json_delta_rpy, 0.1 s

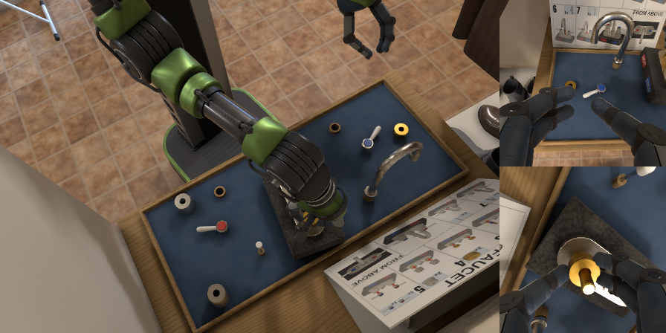R 654 -130 102, -13 -6 -99, -91 -38 14, 24, tips 0 -21 145, 12 20 146, -12 20 146. L 491 205 210, 74 -21 -64, -27 -96 0, 17, tips 0 18 145, 12 -17 147, -12 -16 147. Base. Camera 833 -324 914, -40 19 -90, 63 76 -12

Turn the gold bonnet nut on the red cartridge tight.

{"right": {"position": {"x": -0.3, "y": -0.4, "z": -0.1}, "rotation": {"roll": 0.2, "pitch": 0.1, "yaw": 0.0}, "grip": 0.08}, "left": {"grip": 0.14}}
